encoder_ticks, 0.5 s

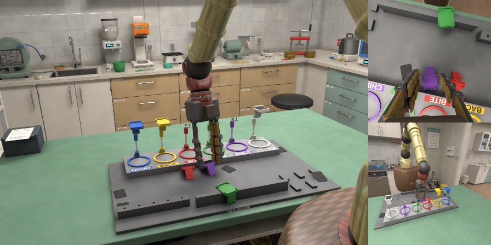R joints 5 40 22 79 -1 52 172, 624 -55 57, -23 1 -97, -6 100 2, 47. Torso joints 357. Base. Camera -114 394 483, 84 -42 -34, -46 -89 -3
2105,2505,2301,2942,2038,2641,4007,47,357,0,0,2048

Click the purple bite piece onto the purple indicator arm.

2105,2511,2306,2941,2037,2630,4005,31,357,0,0,2048
